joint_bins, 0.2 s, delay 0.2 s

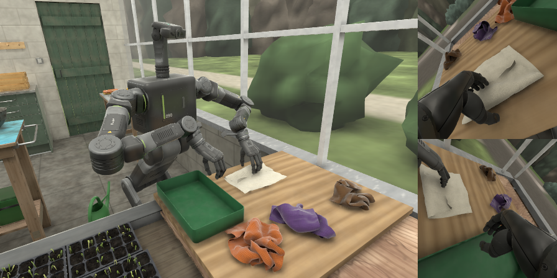R joints 72 41 -85 132 -140 77 -115, 373 -60 891, -1 0 -100, 89 46 -1, 22, tips 15 28 124, 21 66 125, 4 66 125, -12 65 122, -28 68 109. L joints 26 64 -55 134 23 -64 55, 350 209 799, 0 -1 -100, -97 25 0, 74, tips 15 -2 125, 21 -91 126, 4 -91 126, -13 -92 122, -27 -89 109. Torso joints 282. Base. Camera 983 -700 1379, -66 66 -36, 72 69 -4

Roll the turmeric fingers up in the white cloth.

128 128 128 128 128 128 128 59 128 128 128 128 128 128 128 128 128 128 128 128 128 128 128 126 128 128 127 126 129 128 196 128 128 128 128 128 128 128 128 128 128 128 128 128 128 128 128 128 128 128
